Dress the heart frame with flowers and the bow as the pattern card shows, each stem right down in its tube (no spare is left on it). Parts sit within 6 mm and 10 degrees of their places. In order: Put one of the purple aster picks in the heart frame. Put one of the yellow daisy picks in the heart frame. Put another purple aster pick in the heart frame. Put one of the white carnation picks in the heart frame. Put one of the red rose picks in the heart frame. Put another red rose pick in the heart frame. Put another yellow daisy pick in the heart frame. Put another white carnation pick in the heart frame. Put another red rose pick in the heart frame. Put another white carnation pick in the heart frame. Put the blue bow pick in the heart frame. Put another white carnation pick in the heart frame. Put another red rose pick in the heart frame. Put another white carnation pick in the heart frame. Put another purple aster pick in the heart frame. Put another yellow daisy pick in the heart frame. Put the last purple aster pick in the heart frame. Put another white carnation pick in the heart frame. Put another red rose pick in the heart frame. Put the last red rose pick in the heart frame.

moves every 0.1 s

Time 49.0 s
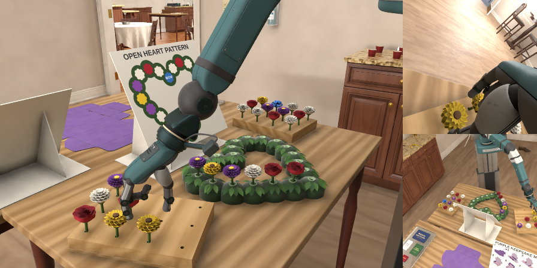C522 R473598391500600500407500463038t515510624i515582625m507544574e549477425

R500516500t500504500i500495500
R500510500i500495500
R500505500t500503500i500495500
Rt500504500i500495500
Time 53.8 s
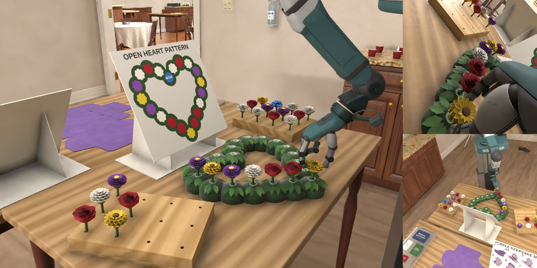C522 R573603451500600500400500498027t515516624i515572625m507544565e545483455

R500501500500500499500t499505500i501496500
Rt500502500i501499500
R500500500t500499500i500501500
R501497500t500497500i499503500
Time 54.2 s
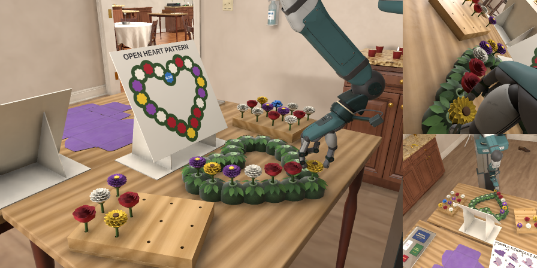C522 R574603451500600500400500498028t515516624i515573625m507544565e544483455

R503489500t500495500i499505500
R505482502t500491500i500513500m500499504
R504479508500504500500t500494500i501511500m500500506
R500479516500509500500i501506500m500500506
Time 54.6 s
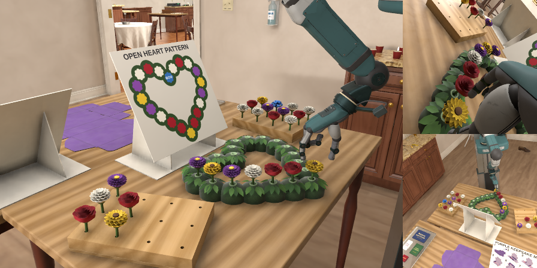C522 R575596453500600500400500501041t515508624i514585625m507543569e543478457

R498484525500513500500m499500505
R498490530500516500500
R498494533500517500500
R499496534500517500500
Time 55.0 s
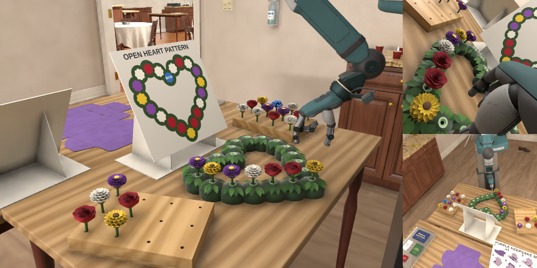C522 R574591465500600500403501523042t515508624i515586625m506543574e545472475

R499497536501516500500
R499498537501516500500
R500499539500517500500
R501500541500517500500
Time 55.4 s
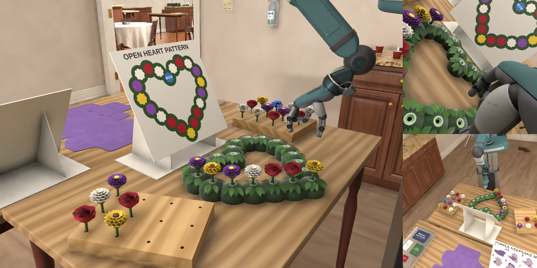C522 R573590480500600500412500547042t515508624i515586625m506543574e552468496

R501500543500516500500
R502499545501516500500
R504499548500516500500
R505500551500516500500
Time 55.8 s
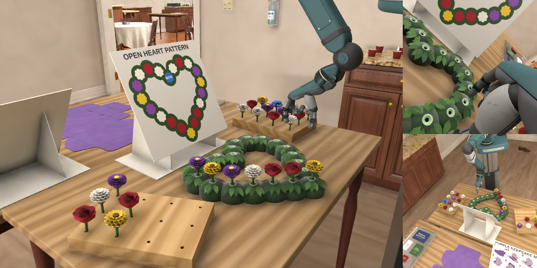C522 R574590497500600500424500565042t515508624i515586625m506543574e564461513

R506500552500515500500
R507500553500514500500
R508500553501513500500
R509501552501512500500
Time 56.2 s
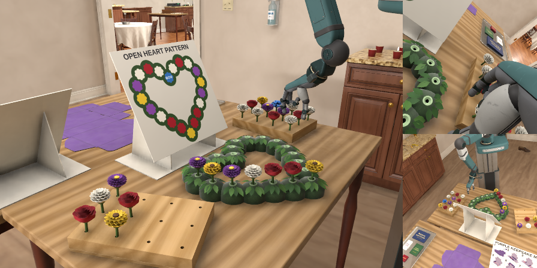C522 R576591522500600500443500582042t515508624i515586625m506543574e578455525

R511503550500511499500
R511505548500509499500
R509507536501507500500
R506508521501504500500
